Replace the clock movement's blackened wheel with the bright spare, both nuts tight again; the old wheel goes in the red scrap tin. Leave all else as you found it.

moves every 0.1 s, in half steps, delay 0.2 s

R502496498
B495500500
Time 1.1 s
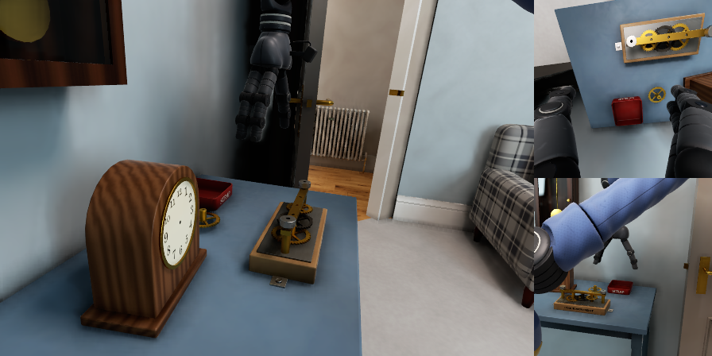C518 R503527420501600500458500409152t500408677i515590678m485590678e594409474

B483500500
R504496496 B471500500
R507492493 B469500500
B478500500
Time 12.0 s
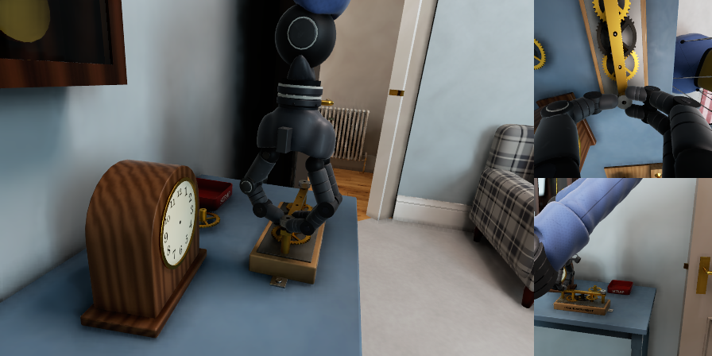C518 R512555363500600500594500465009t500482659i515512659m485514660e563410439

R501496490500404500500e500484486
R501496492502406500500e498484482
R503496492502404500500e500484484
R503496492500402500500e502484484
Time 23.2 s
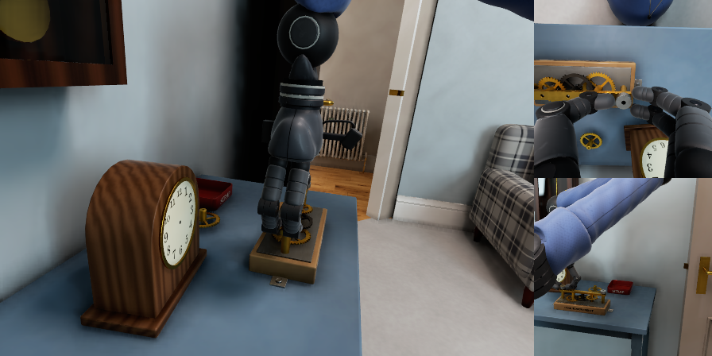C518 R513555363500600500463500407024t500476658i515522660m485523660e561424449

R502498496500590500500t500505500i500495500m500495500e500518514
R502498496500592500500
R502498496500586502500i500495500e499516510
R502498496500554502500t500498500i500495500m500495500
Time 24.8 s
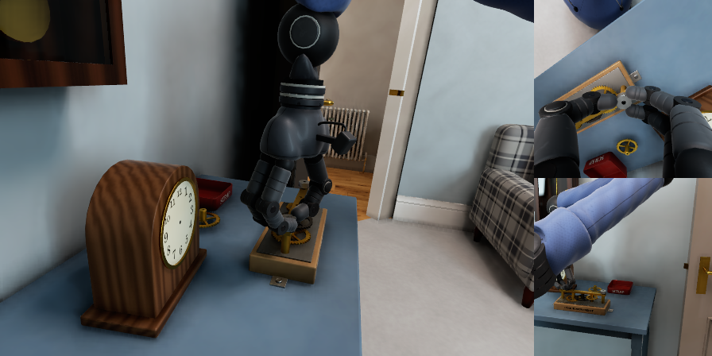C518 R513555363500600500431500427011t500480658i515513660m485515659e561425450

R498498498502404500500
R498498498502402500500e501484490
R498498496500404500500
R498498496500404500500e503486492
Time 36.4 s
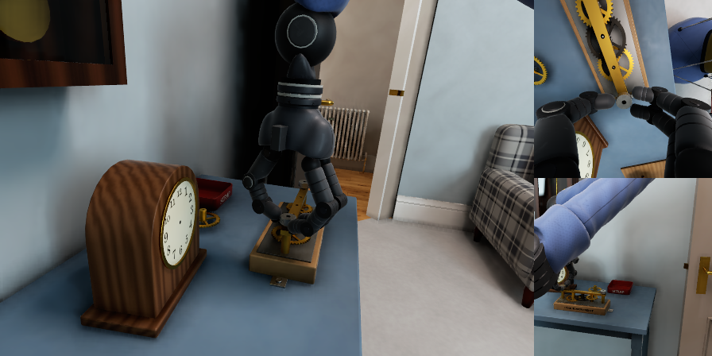C518 R512555363500600500575500434024t500476658i515522660m485522660e562418445

R502498498500598500500e497520512
R502498498498596500500
R502498498498596500500e502518514
R504498498500596500500
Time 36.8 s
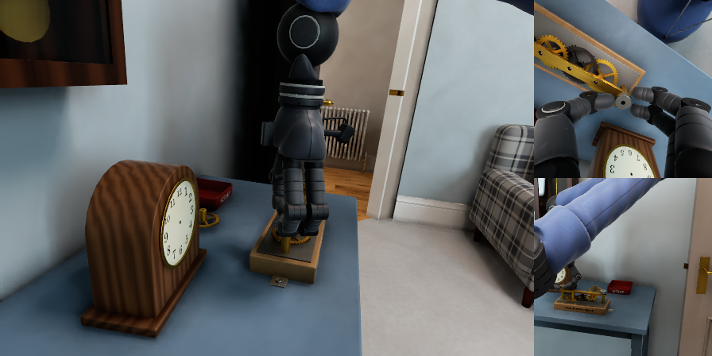C518 R512555363500600500512500401024t500476658i515522660m485522660e561421447

R504498496500594500500
R502498496500594500500e499518512
R502498498500592500500i500499500
R502498496500592500500t500505500i500495500m500496500e499516508
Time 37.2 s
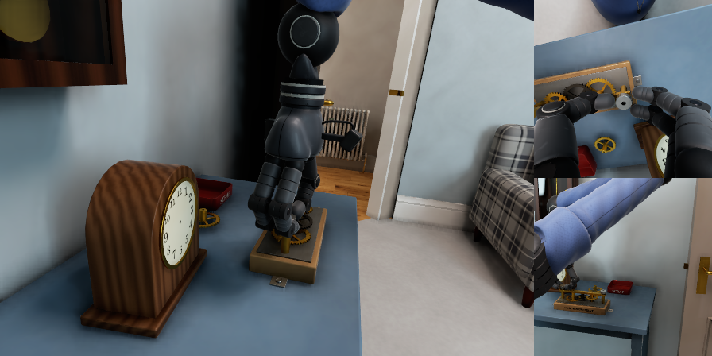C518 R513555363500600500444500417024t500476658i515522660m485522660e561425450

R502498496500592500500
R502496496500578500500i500495500m500496500
R502498498500542500500t500499500i500495500m500496500
Rt500498500i500495500m500496500
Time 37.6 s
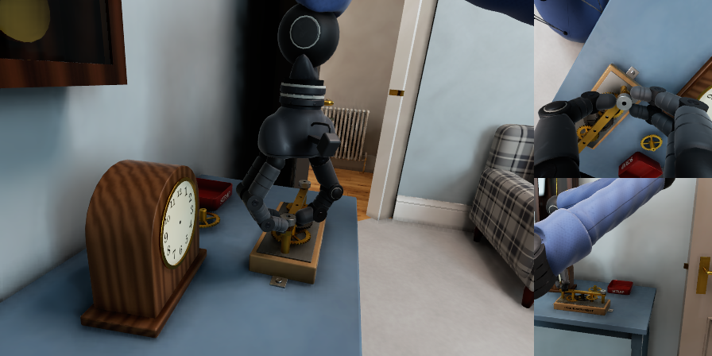C518 R513555362500600500403500474017t500480658i515519660m485520660e560428451

Ri500495500m500495500
Rt500501499i500499499m500500499
R502498498500486500500t500504498i500499498m500499498e502496500
R502498498500450500500t500506497i500497497m500497498
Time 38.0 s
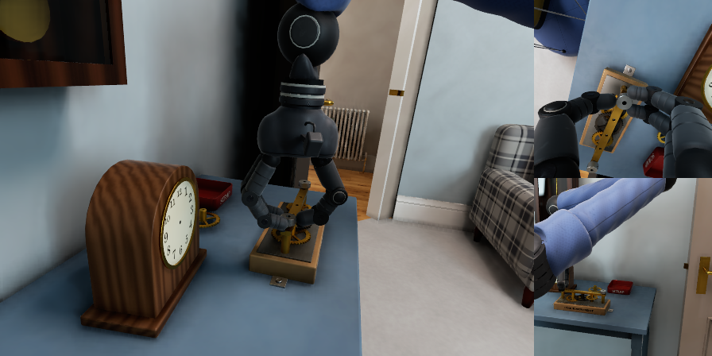C518 R513555362500600500400500492014t500479659i515515660m485516660e560430451

R500498498500418500500t500504498i500497498m500497499e504488498
R500496498500406500500
R500496498502408502500t500504499i500497499e504486496
R498498498502408500500
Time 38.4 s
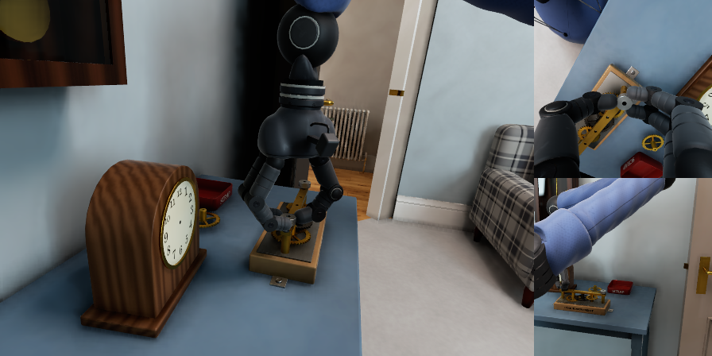C518 R513555363500600500409500459012t500481657i515514659m485516659e561428451

R498496498500406500500t500505498i500496499m500496499e506486495
R498498498500402500500t500506498
R498498498502402500500i500496499e501486494
R498498496502402500500
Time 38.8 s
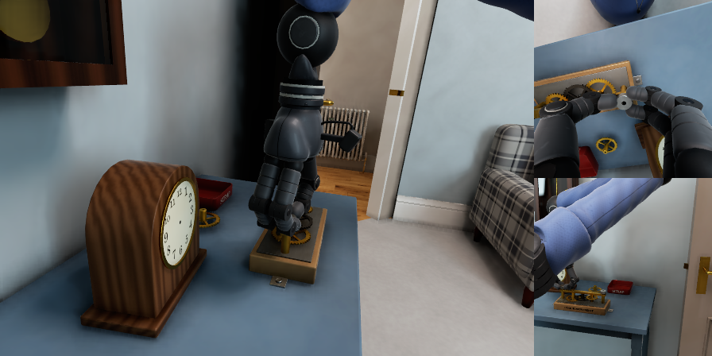C518 R513555363500600500457500410011t500481658i515514659m485515659e561424449

R498498496500404500500e503486492
R498498496500404500500
R497498494502404500500e499486488
R499498494502404500500
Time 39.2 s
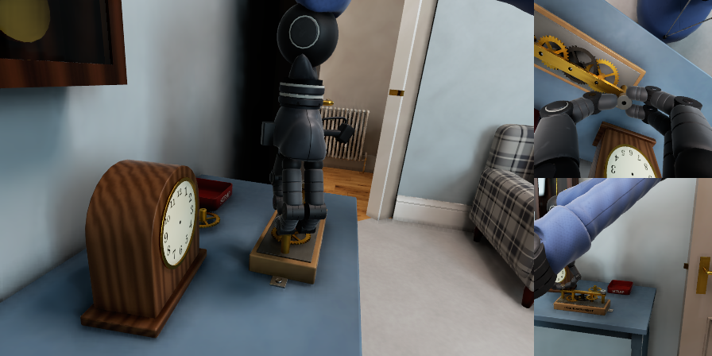C518 R512555363500600500529500404011t500481658i515514659m485515659e562420447

R499498494502404500500e501484488
R499498494500404500500
R499498494502402500500e498484484
R499498494502402500500
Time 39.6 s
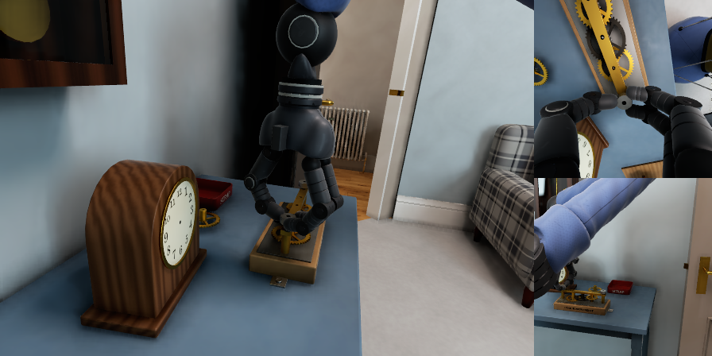C518 R512555363500600500586500448011t500481658i515514660m485515659e562417445

R501498492502402500500e498484484
R501498494500404500500e502482486
R501498494500404500500
R503500494500402500500
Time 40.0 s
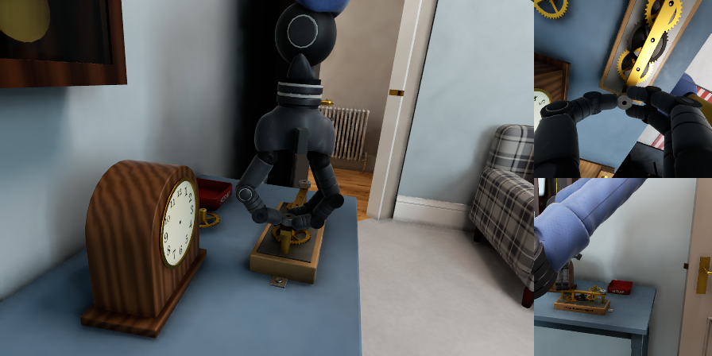C518 R512555363500600500598500520010t500482658i515514660m485515659e562413442

R503500494502402500500e500484486
R504498496502402500500
R504498496502404500500e502484486
R504500496500404500500
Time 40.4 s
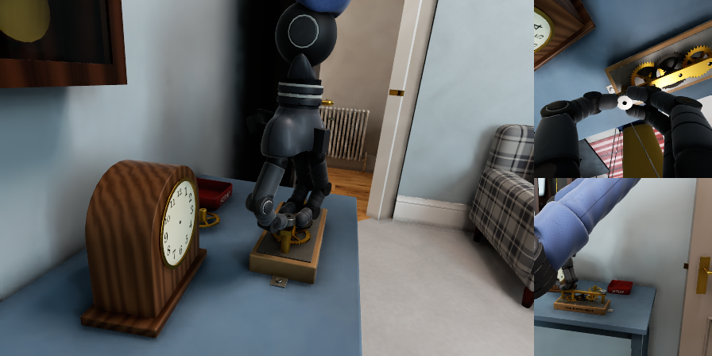C518 R512555362500600500559500581010t500482658i515514660m485515660e563408438

R504498496500404500500e503484488
R504498498500402500500
R504498498502402500500e502484484
R502500498502404500500
